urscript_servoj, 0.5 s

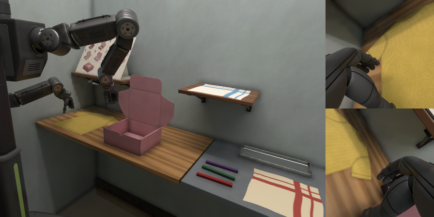R joints -14 113 -40 141 -7 -35 111, 316 -344 191, 0 0 -100, 100 5 0, 57, tips 13 5 105, 18 73 106, 3 75 105, -10 75 102, -23 79 90. L joints 1 -6 -43 104 -28 -80 40, 408 -45 98, 0 0 -100, -100 0 0, 81, tips 13 10 103, 18 -89 104, 3 -90 105, -11 -90 102, -24 -88 86. Torso joints 850. Base. Camera -777 -757 528, 95 9 -29, 11 -99 7
servoj([-0.2479, 1.9691, -0.7017, 2.4569, -0.1202, -0.6141, 1.9312]) # right
rq_move(76) # right
set_thumb([0.013, 0.005, 0.105]) # right
set_index([0.018, 0.073, 0.106]) # right
set_middle([0.003, 0.075, 0.105]) # right
set_ring([-0.010, 0.075, 0.102]) # right
set_little([-0.023, 0.079, 0.090]) # right
servoj([0.0234, -0.1057, -0.7422, 1.8120, -0.4818, -1.4027, 0.6894]) # left
rq_move(0) # left
set_thumb([0.013, 0.010, 0.103]) # left
set_index([0.018, -0.089, 0.104]) # left
set_middle([0.003, -0.090, 0.105]) # left
set_ring([-0.011, -0.090, 0.102]) # left
set_little([-0.024, -0.088, 0.086]) # left
set_torso([0.850])
set_base([0.000, 0.000, 0.0000])

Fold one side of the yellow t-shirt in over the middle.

servoj([-0.4249, 1.8295, -0.5485, 2.4217, -0.1424, -0.5598, 1.6724]) # right
rq_move(147) # right
set_thumb([0.013, 0.014, 0.105]) # right
set_index([0.018, 0.061, 0.106]) # right
set_middle([0.003, 0.063, 0.105]) # right
set_ring([-0.010, 0.062, 0.102]) # right
set_little([-0.023, 0.066, 0.092]) # right
